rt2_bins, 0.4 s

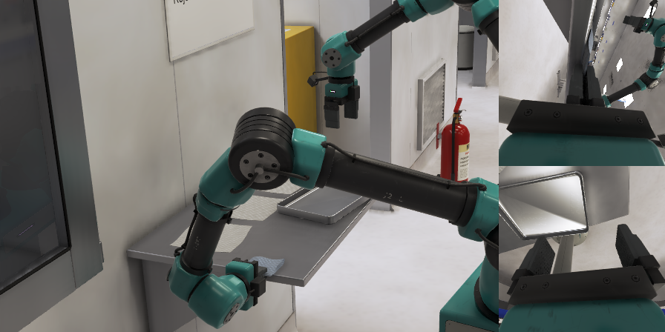R 652 -313 201, 0 0 -100, 0 -100 0, 94. L 562 247 5, 16 -98 -14, 2 -14 99, 4. Camera -325 1479 773, 55 -77 -32, -82 -57 -5

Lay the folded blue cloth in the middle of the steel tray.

0 128 128 128 128 128 128 0 129 120 166 161 133 126 255
